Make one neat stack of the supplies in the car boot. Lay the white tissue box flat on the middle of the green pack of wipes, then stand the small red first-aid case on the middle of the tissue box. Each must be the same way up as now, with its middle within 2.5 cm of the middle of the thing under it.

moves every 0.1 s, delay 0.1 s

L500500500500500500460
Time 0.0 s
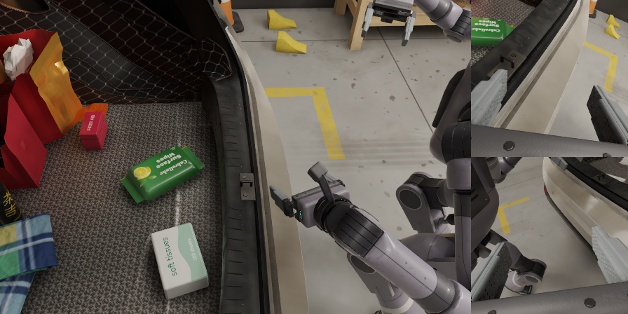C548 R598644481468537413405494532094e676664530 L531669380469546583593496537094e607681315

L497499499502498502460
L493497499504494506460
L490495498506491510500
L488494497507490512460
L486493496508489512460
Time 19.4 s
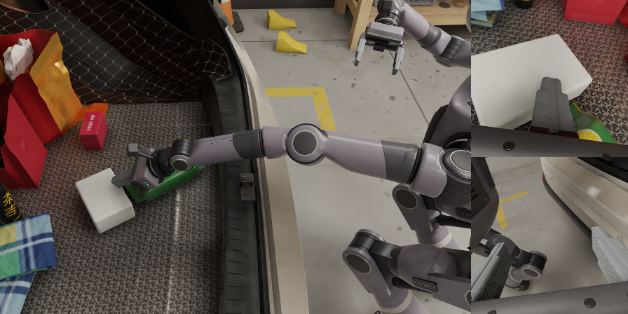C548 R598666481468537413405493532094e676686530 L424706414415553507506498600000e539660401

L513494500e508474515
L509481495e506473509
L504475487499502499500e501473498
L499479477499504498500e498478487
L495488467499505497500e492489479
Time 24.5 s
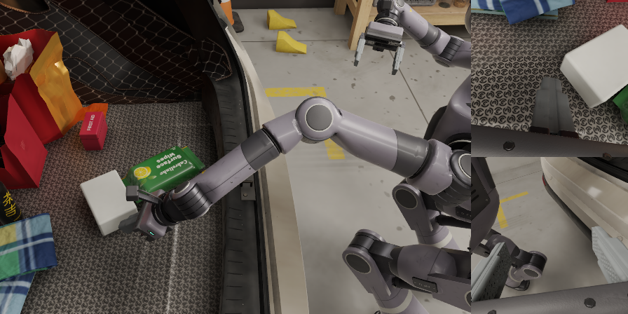C548 R598667481468537413405494532094e676687530 L437698375424564513519503598000e540639396

L482509522500501502500
L478512527500501503500
L478512527
L481512523500501502500
L486511516500501502500
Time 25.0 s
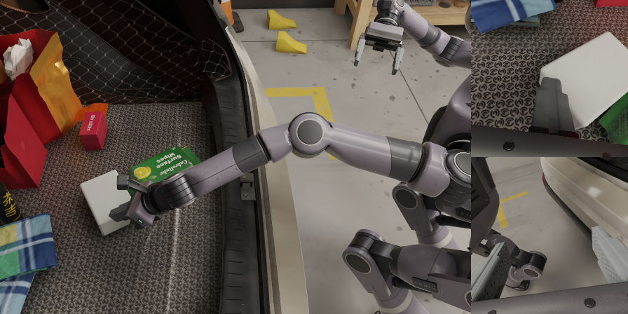C548 R598667481468537413405494532094e676687530 L427704387422561514521503598000e538649396

L493510507
L498510503
L500511500
L500514499
L501515498
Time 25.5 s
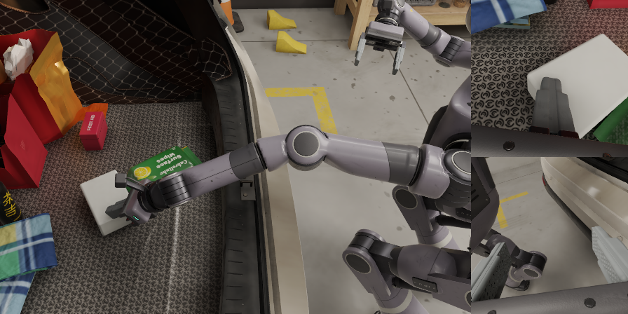C548 R599666481468537413405493532094e676687530 L424707391420559515521503598000e537656393

L502515498500500498500
hold
hold
L504513493500500496500
L507512489500500495500
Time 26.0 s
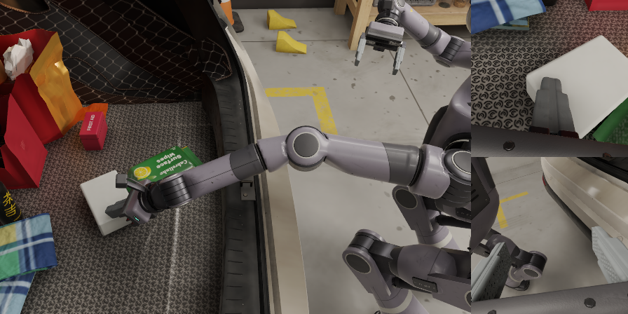C548 R599667481468537413405493532094e676687530 L424707391420558516521503598000e537657393

L508511488500501495500
L508510489501501495500
L509513488501501495500
L508516489501502495500
L507520491501504495500
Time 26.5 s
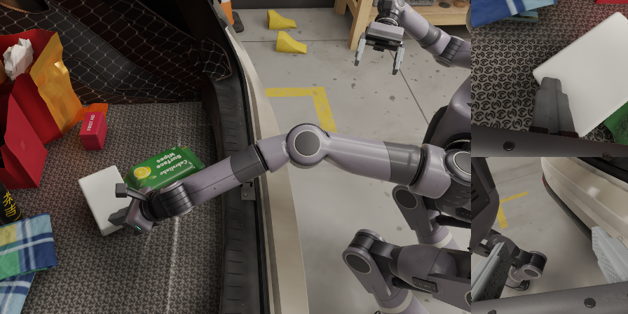C548 R599666481468537413405493532094e676687530 L427707385423561518522500598000e537654392

L505524493501504495500
L504527495501505495500
L504515493501504498500
L507497491
L508484488500501499500
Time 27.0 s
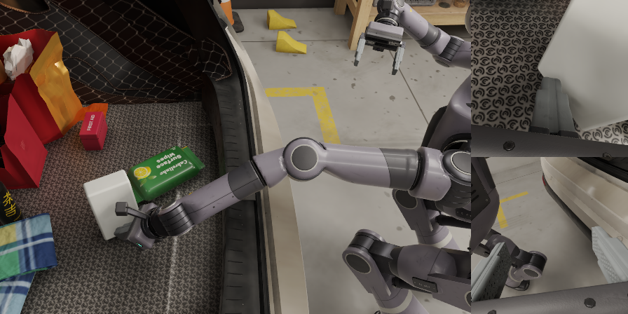C548 R598666481468537413405494532094e676687530 L430716381428565525529496596000e535657387

L507470488
L507465490
L505463492
L504466494
L502480496
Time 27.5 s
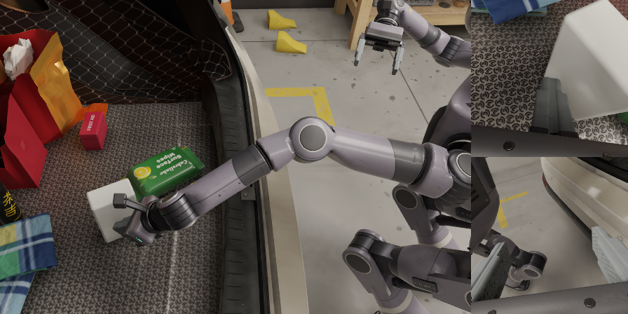C548 R598666481468537413405494532094e676687530 L433699375428565525529496596000e537645388

hold
hold
L500500500
L501498499500499500540
L509487496500494500540
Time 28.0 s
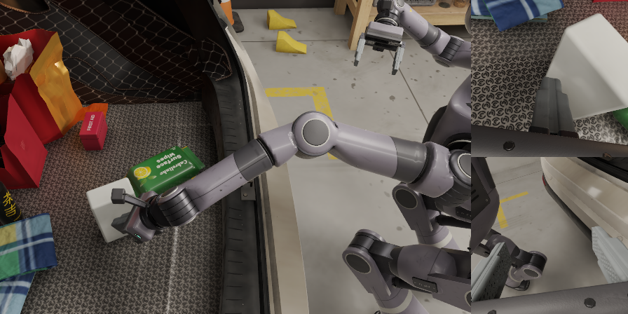C548 R598667481468537413405494532094e676687530 L434696374429566525529496596000e537642388

L517475493500489499540
L522467493499485498540
L523468498499482497540
L518477514499481497540
L511488530499482498539
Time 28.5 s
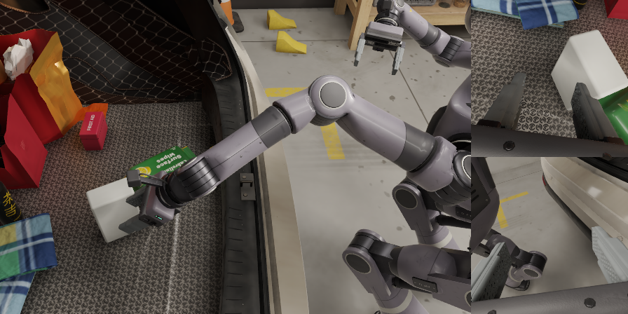C548 R598667481468537413405494532094e676687530 L443681372427568506505496600069e545630401

L506496538498482497500
L504497540498481497500
L499502535499481498500
L494507527500482498500
L491509518500484498500
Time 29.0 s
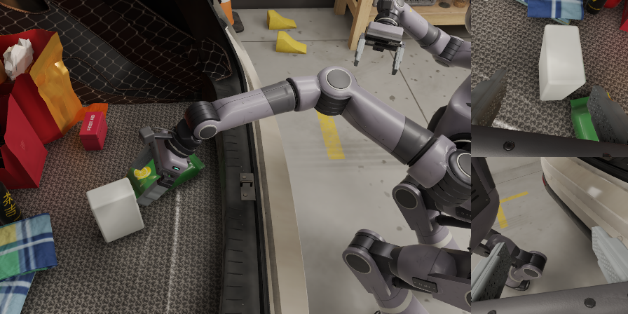C548 R598667481468537413405494532094e676687530 L446680392432571480471499596094e553639420

L491508512500488499500
L494505507500493500500
hold
hold
hold
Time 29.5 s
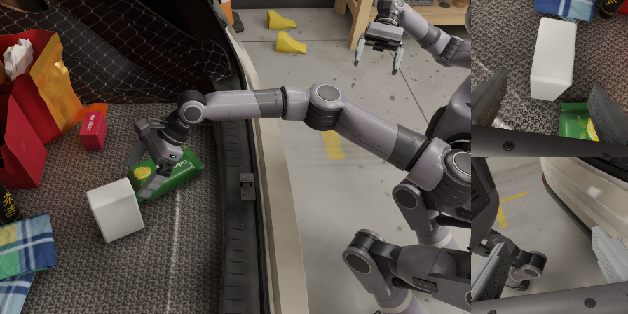C548 R598667481468537413405494532094e676687530 L443683397437572470457501590094e549649418

L494507497501500500485
L488513494
L485518492
L486516494
L486515494
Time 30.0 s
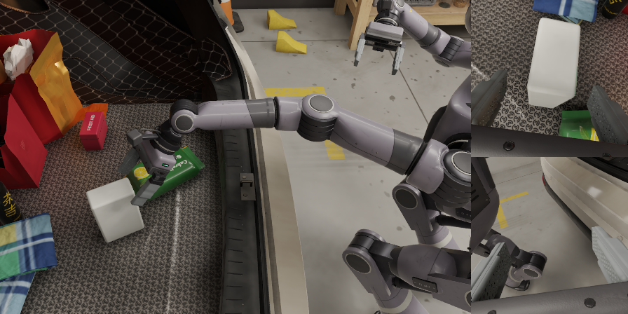C548 R598667481468537413405494532094e676687530 L438689394437572470457500590090e545652412

L487514494
L492509496
hold
hold
hold
L500500500500500500460
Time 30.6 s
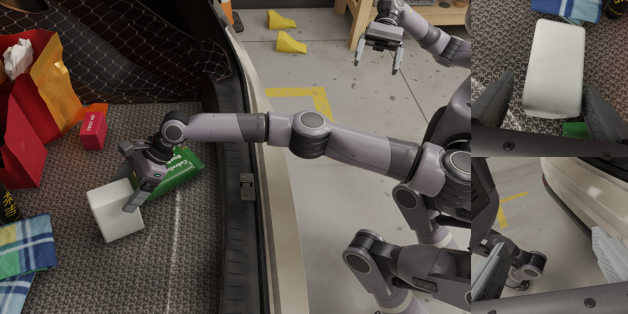C548 R598667481468537413405494532094e676687530 L434694392437572470457500590079e540655403

L500500500500500500460
L500500500500500500460
hold
L500500500500500500460
L500500500500500500490
L500500500500500500490
L500500500500500500490
hold
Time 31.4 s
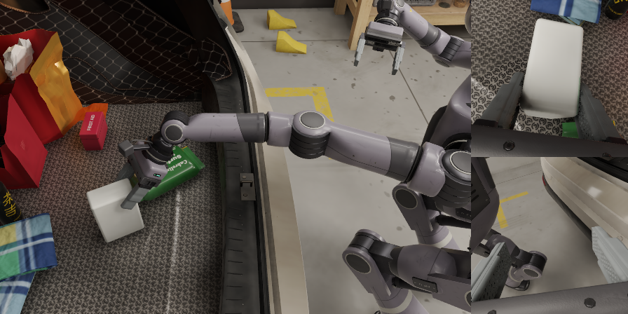C548 R598667481468537413405494532094e676687530 L434694392437572470457500590058e540655403

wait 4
L500492500
L500486500
L500488500
L500496500
hold
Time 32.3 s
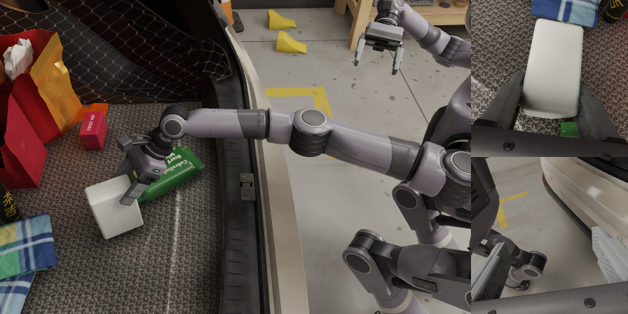C548 R598667481468537413405494532094e676687530 L434690392437572470457500590058e540653403

hold
L497496500504498503500
L494493500508495506500
L493491500512494508500
L493491502514494509500
L493492504514493509500
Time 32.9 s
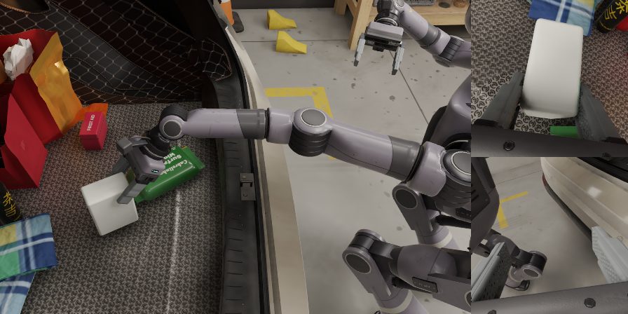C548 R598667481468537413405494532094e676687530 L432687392434571475452487587058e540652403

L493493506514493508500
L493494506515493508500
L494495507516494508500
L495496510516495507500
L496496511516494506500
